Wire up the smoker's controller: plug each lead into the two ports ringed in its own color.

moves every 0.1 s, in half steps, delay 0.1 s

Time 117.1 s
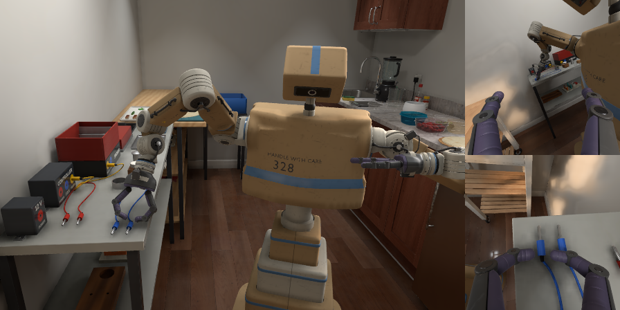C520 R431633452484579441401487509022t500480630i500519631e477541479 L590583454402507517518527595126t500575646i500426647e697610473

R500506500498500501500
hold
hold
R498500501t500504500i500495500
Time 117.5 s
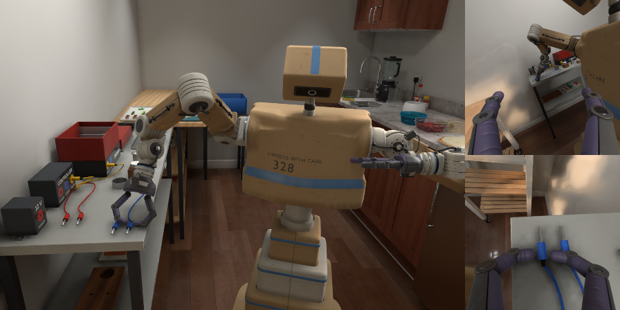C520 R431635451485579441401487508022t500480630i500519631e476543478 L590583454402507517518527595126t500575646i500426647e697610473

R498502501
Rt500504500i500495500
Rt500503500i500495500
Rt500503500i500495500
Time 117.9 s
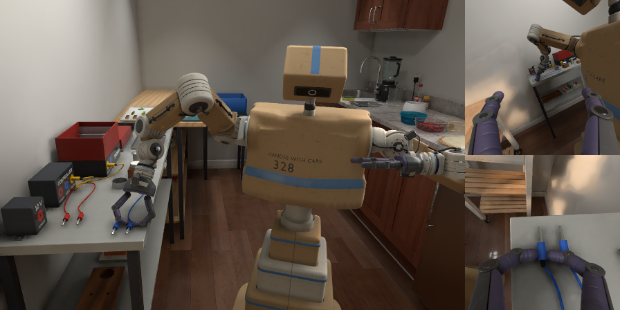C520 R430635451484579440401486508013t500485630i500514630e476543478 L590583454402507517518527595126t500575646i500426647e697610473

R501500502t500503500
R501496502t500499500i500499500
R500486504t500508494i500486491
R499468512502502499500t500517486i500474479
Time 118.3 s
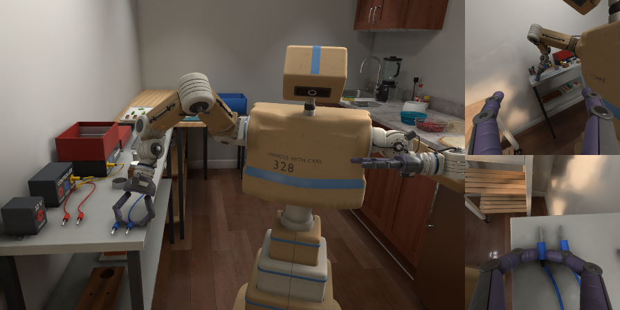C520 R431635451484579441401486508010t500486631i500512631e476543477 L590583454402507517518527595126t500575646i500426647e697610473

R495454522501504497500t500524480i500467469
R490446543502510495500t500521484i500470475e505458533
R483444562503514492500t500519486i500473480e500454542
R478450579502520490500t500517487i500479486e493458546
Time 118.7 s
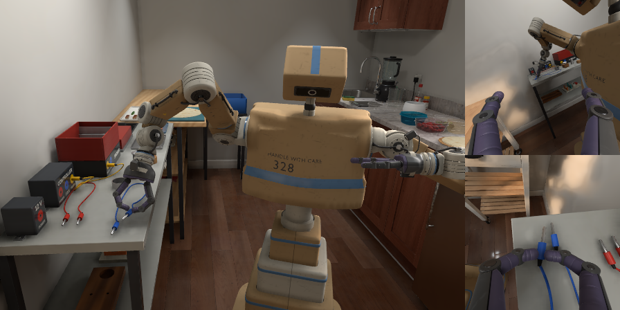C520 R429625458483580442402489513007t500486632i500510629e478536482 L590583454402507517518527595126t500575646i500426647e697610473

R475458594504524489500e486462549
R473464600506524488500t500520484i500477484e484466550
R475468603506526488500t500522481i500474480
R480474605505528491500t500524479i500471477
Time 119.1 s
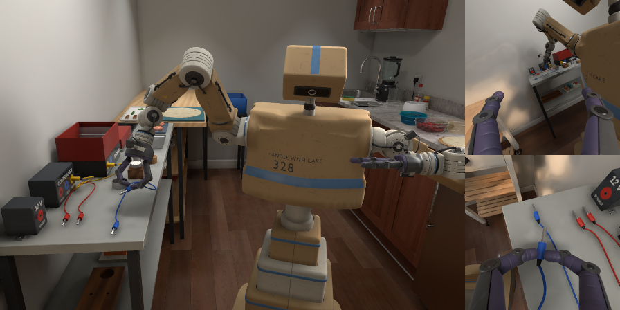C520 R424616478480583448405496530007t500486632i500509629e475527494 L590583454402507517518527595126t500575646i500426647e697610473

R484480605505528493500t500526476i500469473
R488486608507528492500i500469474
R491492611508530494500
R493496610507530497500t500526475
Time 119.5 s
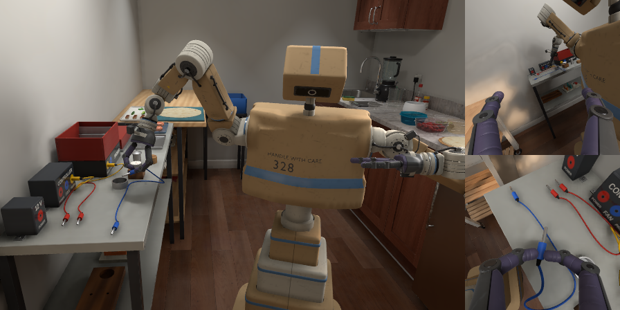C520 R421613502475586455413500550007t500486632i500509629e473522504 L590583454402507517518527595126t500575646i500426647e697610473

R496496606507530497500e481500520
R499496607507534497500
R502496606505536497500
R506498604504536498500i500469475e473504526
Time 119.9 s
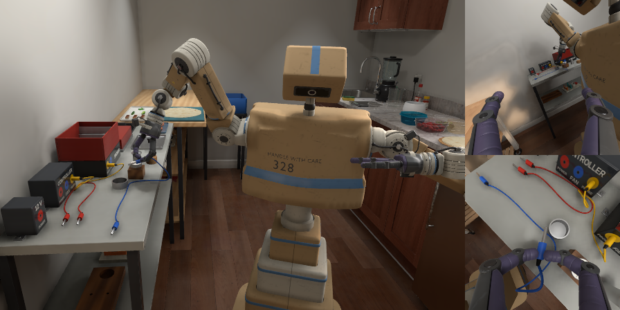C520 R420612525467588466428500569007t500486632i500509629e469521511 L590583454402507517518527595126t500575646i500426647e697610473

R506498604502538499500e468508526
R493500592502538499500
R478502579502538499500e464516522
R455506564502538499500t500525475i500471478e452528506
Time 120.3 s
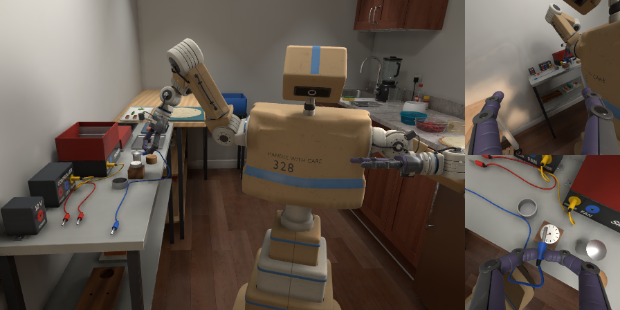C520 R420612546460589477451500587007t500486632i500509629e464521519 L590583454402507517518527595126t500575646i500426647e697610473

R435510545501536502500e454532498
R420516532501536502500t500526474i500470477e459532493
R416518523499534503500
R425524514500528504500t500526473
